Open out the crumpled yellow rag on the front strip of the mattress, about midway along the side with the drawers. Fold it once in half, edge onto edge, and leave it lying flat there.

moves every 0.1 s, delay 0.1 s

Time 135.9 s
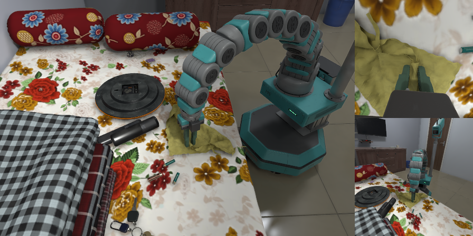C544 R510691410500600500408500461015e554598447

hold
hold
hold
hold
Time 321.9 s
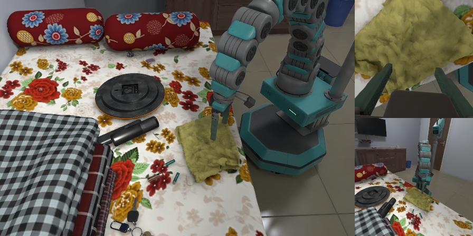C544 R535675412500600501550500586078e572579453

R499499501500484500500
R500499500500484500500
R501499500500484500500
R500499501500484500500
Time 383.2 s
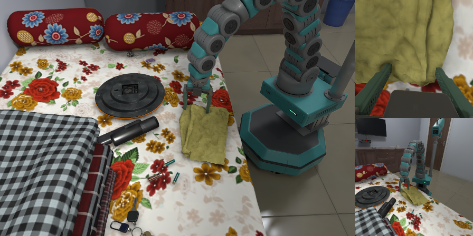C544 R517692455497600501402497520080e562582475

R488489504
R487484502499500501490
R490475496
R497470488500500500460
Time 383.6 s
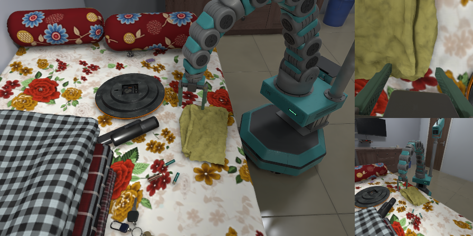C544 R512686456496600500402496521080e560581477

R507480474500500498500
R514494461500500498460
R517503460500500498460
R515503465499500499460
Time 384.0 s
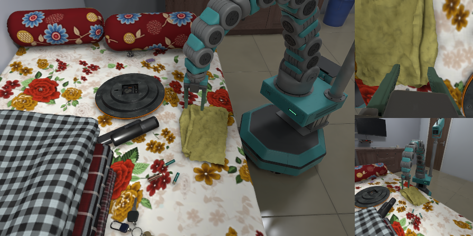C544 R516680443498600501402498521046e563579470

R511502475499500499468
R506501485
R502500493
hold
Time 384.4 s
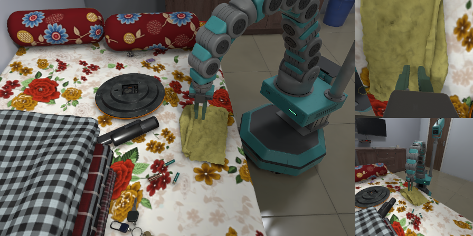C544 R520681433500600501402500520010e565581462

hold
hold
R503499505
R508500510500499500507
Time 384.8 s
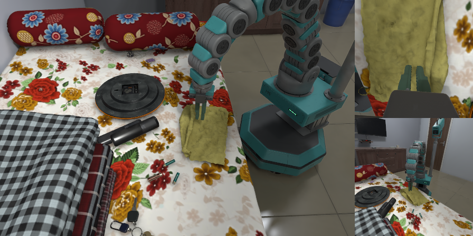C544 R520681433500600500402500520009e565581462

R514500517500498500500
R520502525500498500514
R526503532500497499500
R527502533500497499504
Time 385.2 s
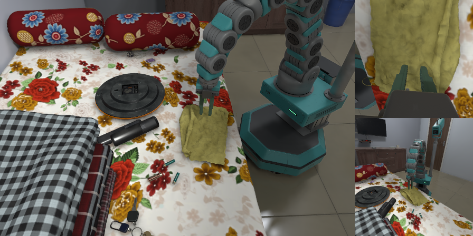C544 R527682442499600500402499518023e569578467

R523505528500497500500
R518509522500497500500
R510514512
R504518506
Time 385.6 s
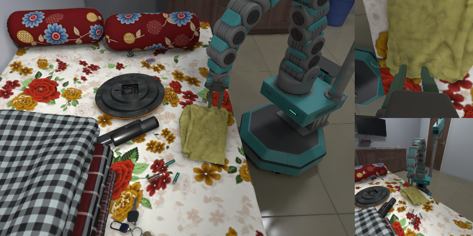C544 R536685452499600499401499513026e576575477

R500516501
R500511500
R501505501
hold
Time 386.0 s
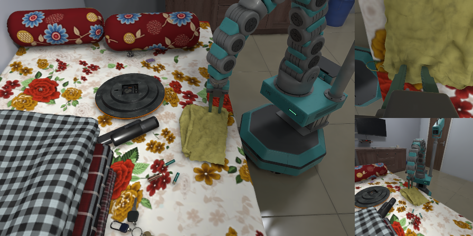C544 R536692453500600500401500513026e574578476

R500500501
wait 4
R501500501
R501501501500500500490
R500502501500500500490
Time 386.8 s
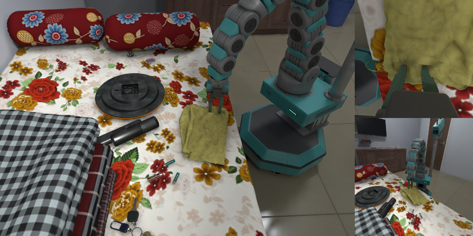C544 R536692453500600500401500513026e574579476

R500502501500500500490
hold
R500501501500500500495
R500501501500500500504
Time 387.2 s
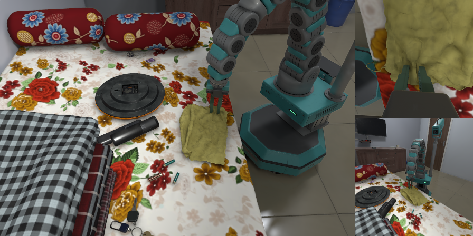C544 R536692453500600500401500513016e573579476

hold
hold
hold
hold
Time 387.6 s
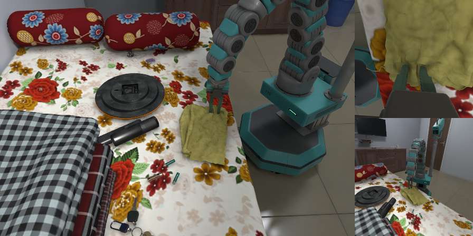C544 R536692453500600500401500513020e573579476

R501501500500500500492
hold
hold
R500500501500500500492
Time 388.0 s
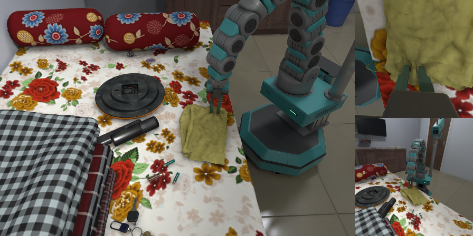C544 R536692453500600500401500513013e573579475

R500500501500500500503
R501501501
hold
hold
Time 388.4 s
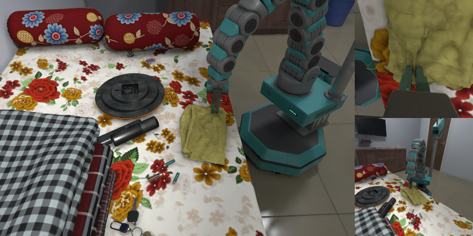C544 R536692453500600500401500513007e574579475

R500500501
hold
R500501501499500500492
R500501501499500500492
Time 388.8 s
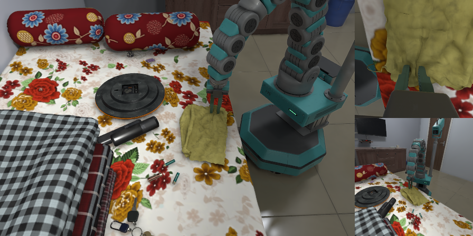C544 R536692453500600500401500513016e574579475

R500501501500500500492
hold
R501501501500500500505
hold
